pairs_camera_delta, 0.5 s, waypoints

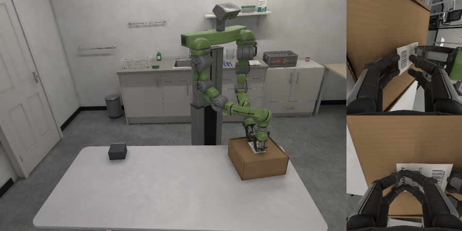R 570 225 1506, 7 90 44, -12 -43 90, 0, tips 19 -4 146, 18 6 146, -18 7 146, -18 -3 146. L 558 166 1585, 13 92 -37, -1 -37 -93, 18, tips 18 17 146, 18 -17 146, -18 -17 146, -18 17 147. Base. Camera 1102, -6 -88 -47

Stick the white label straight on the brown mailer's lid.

R: position x=-1 y=+5 z=+4 rotation rx=+0.4 ry=+0.0 rz=-0.1 grip=+1 thumb thumb_x=+0 thumb_y=+17 thumb_z=-8 index index_x=+0 index_y=-24 index_z=-14 middle middle_x=+0 middle_y=-23 middle_z=-12 ring ring_x=+0 ring_y=+23 ring_z=-13 | L: position x=-1 y=-4 z=+5 grip=+1 thumb thumb_x=+0 thumb_y=+0 thumb_z=+0 index index_x=+0 index_y=+0 index_z=+0 middle middle_x=+0 middle_y=-1 middle_z=+1 ring ring_x=+0 ring_y=+0 ring_z=+0 | base forward=+0 left=+0 turn_left=+0.0
